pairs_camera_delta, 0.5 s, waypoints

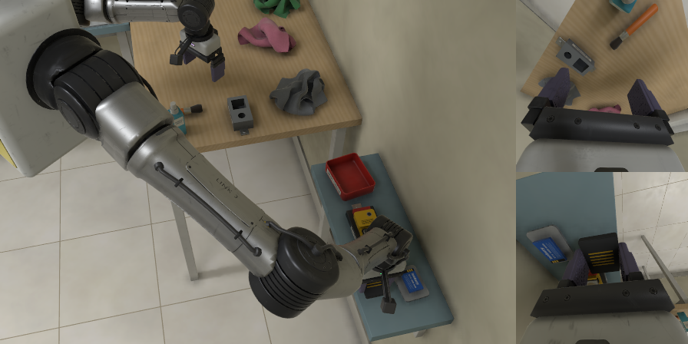R 249 234 1174, 2 60 80, -98 18 -11, 49. L -142 -277 1409, 2 61 79, -75 -52 41, 94. Base. Camera 1133, -2 -61 -79

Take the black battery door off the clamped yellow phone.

R: position x=-1 y=+26 z=+31 grip=-10 | L: position x=+0 y=-1 z=+0 rotation rx=+0.1 ry=+0.0 rz=+0.0 | base forward=+0 left=+0 turn_left=+0.0
